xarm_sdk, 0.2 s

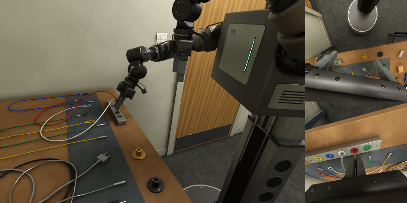R 567 -195 864, 45 21 -87, -42 91 0, 7. L 316 -33 1100, 0 0 -100, 0 100 0, 110. Base. Camera 440 576 1268, -6 -90 -43, -100 3 8
right.set_servo_cartesian([567.2, -195.0, 863.8, 179.8, 29.9, -155.6])
right.set_gripper_position(52)
left.set_servo_cartesian([315.7, -33.1, 1099.8, 180.0, 0.0, -179.9])
left.set_gripper_position(850)
base.move(0.0, 0.0, 0.0)

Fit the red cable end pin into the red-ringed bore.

right.set_servo_cartesian([566.6, -195.8, 858.6, 179.9, 30.0, -155.5])
right.set_gripper_position(0)
left.set_servo_cartesian([315.4, -33.4, 1099.9, 180.0, 0.0, -179.9])
